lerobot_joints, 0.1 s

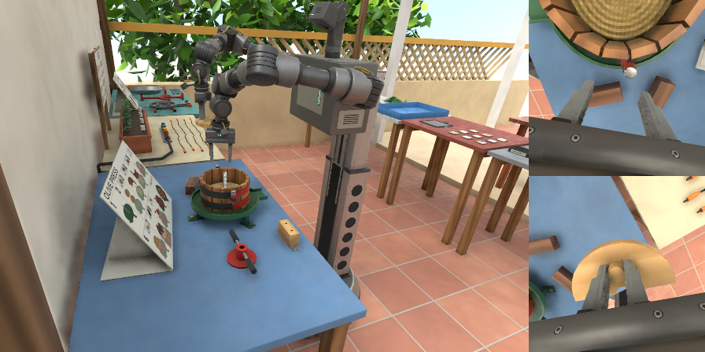R joints 116 38 -119 104 -73 17 -6, 524 -303 1082, 1 0 -100, -34 -94 0, 20. L joints 104 -1 -117 88 -64 14 71, 519 22 994, 0 1 -100, 95 -31 0, 60. Torso joints 807. Base. Camera 805 1145 1471, -35 -83 -43, -93 37 5
{"right_j1.pos": 116.4, "right_j2.pos": 37.6, "right_j3.pos": -118.9, "right_j4.pos": 104.2, "right_j5.pos": -73.3, "right_j6.pos": 16.7, "right_j7.pos": -6.3, "right_grip.pos": 18, "left_j1.pos": 103.9, "left_j2.pos": -0.8, "left_j3.pos": -116.7, "left_j4.pos": 88.3, "left_j5.pos": -64.0, "left_j6.pos": 14.4, "left_j7.pos": 71.2, "left_grip.pos": 54, "t1.pos": 806.6, "forward.pos": 0.0, "left.pos": 0.0, "turn_left.pos": 0.0}

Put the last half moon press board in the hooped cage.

{"right_j1.pos": 116.4, "right_j2.pos": 37.6, "right_j3.pos": -118.8, "right_j4.pos": 104.3, "right_j5.pos": -73.3, "right_j6.pos": 16.7, "right_j7.pos": -6.2, "right_grip.pos": 0, "left_j1.pos": 102.5, "left_j2.pos": -4.4, "left_j3.pos": -118.8, "left_j4.pos": 88.8, "left_j5.pos": -60.8, "left_j6.pos": 13.1, "left_j7.pos": 57.4, "left_grip.pos": 54, "t1.pos": 806.6, "forward.pos": 0.0, "left.pos": 0.0, "turn_left.pos": 0.0}
